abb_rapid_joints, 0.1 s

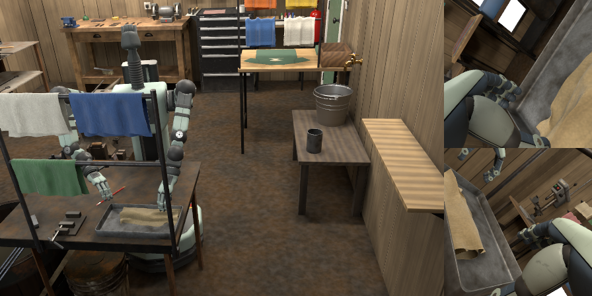R joints 126 15 3 111 -37 29 -54, 570 -110 809, 39 26 -89, 74 48 46, 81, tips 13 -10 103, 17 88 105, 3 90 105, -11 90 103. L joints 125 7 12 81 -2 -6 -25, 652 138 812, 6 -2 -100, -92 37 -7, 64, tips 13 -1 105, 17 -78 105, 3 -78 105, -10 -76 102. Torso joints 591. Base. Camera 1912 309 1724, -88 4 -47, 7 100 -4
T_ROB_R: MoveAbsJ [126.5,15.0,3.2,110.6,-37.3,29.4,-53.7], vmax, fine, tool0;
T_ROB_R: g_MoveTo 80.6;
T_ROB_R: Set_thumb [12.8,-10.4,102.9];
T_ROB_R: Set_index [17.3,87.7,104.7];
T_ROB_R: Set_middle [3.3,90.1,105.2];
T_ROB_R: Set_ring [-10.8,90.5,102.5];
T_ROB_L: MoveAbsJ [124.6,7.4,12.4,81.3,-2.1,-6.3,-25.0], vmax, fine, tool0;
T_ROB_L: g_MoveTo 64.1;
T_ROB_L: Set_thumb [13.0,-1.0,104.5];
T_ROB_L: Set_index [17.5,-77.8,105.3];
T_ROB_L: Set_middle [3.4,-77.6,105.4];
T_ROB_L: Set_ring [-10.0,-75.7,101.8];
Set_torso [591.2];
Set_base [0.0,0.0,0.0];

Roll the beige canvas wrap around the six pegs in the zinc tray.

T_ROB_R: Set_thumb [13.3,-10.7,102.9];
T_ROB_R: Set_index [17.2,89.3,104.5];
T_ROB_R: Set_middle [3.4,90.1,105.2];
T_ROB_R: Set_ring [-10.9,90.4,102.6];
T_ROB_L: MoveAbsJ [124.7,7.2,12.3,81.9,-1.9,-6.3,-25.0], vmax, fine, tool0;
T_ROB_L: g_MoveTo 55.1;
T_ROB_L: Set_thumb [13.0,-6.0,104.5];
T_ROB_L: Set_index [17.5,-72.8,105.3];
T_ROB_L: Set_middle [3.4,-72.6,105.4];
T_ROB_L: Set_ring [-10.0,-71.8,101.8];
